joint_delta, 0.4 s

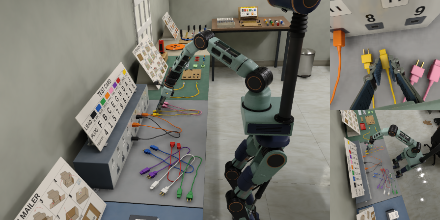R joints 32 59 -4 82 47 28 -82, 620 -305 27, 42 6 -91, 16 -99 0, 20. Torso joints 388. Base. Camera 260 1380 968, 16 -86 -48, -99 -15 -7

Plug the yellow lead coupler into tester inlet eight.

R468464477528505490560480 B500500500
